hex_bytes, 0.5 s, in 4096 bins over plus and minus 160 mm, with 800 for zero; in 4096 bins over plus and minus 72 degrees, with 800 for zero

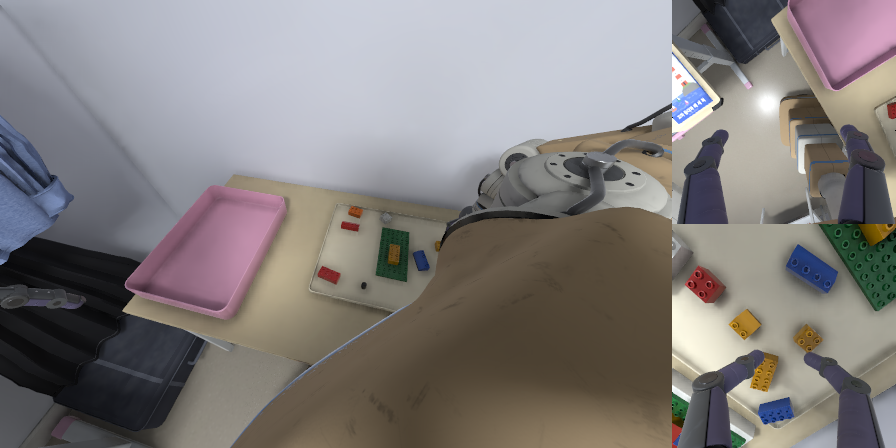R 379 578 385, -1 100 0, -52 -1 85, 46, tips 0 -31 146, 0 31 146. L -409 299 55, 0 100 0, 71 0 71, 126, tips 0 75 146, 0 -74 147. Base. Head -45 51. Camera 1388, 0 78 63, 100 0 0

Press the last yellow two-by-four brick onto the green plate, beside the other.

56A6B188E8037F7989A4A800800800800800800806800804800800800000800800800800800800800800800800800
